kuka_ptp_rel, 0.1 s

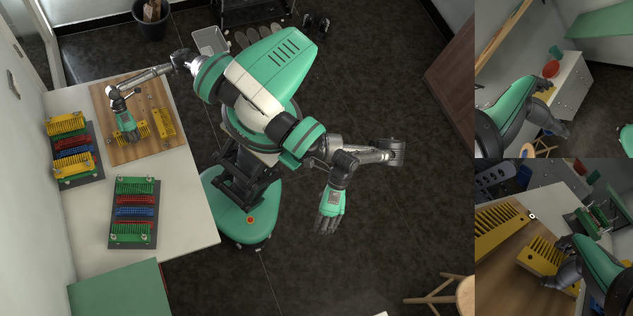R joints -24 47 29 93 89 -87 -90, 288 -463 51, 0 0 -100, 33 95 0, 65, tips 17 7 125, 21 87 126, 4 87 125, -13 86 121, -27 87 110. L joints 93 129 -34 140 109 -98 44, 198 401 482, 1 0 -100, -87 -50 -1, 96, tips 15 12 123, 21 -106 124, 4 -106 125, -13 -107 122, -28 -104 102. Torso joints 334. Base. Camera 727 388 1766, -35 -22 -91, -65 75 7

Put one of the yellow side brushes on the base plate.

R: PTP_REL {A1 0.60, A2 0.37, A3 0.29, A4 2.68, A5 0.05, A6 -0.09, A7 3.95}
R: GRIP(50.5)
L: PTP_REL {A1 -0.08, A2 -0.07, A3 0.04, A4 -0.01, A5 -0.03, A6 0.00, A7 0.06}
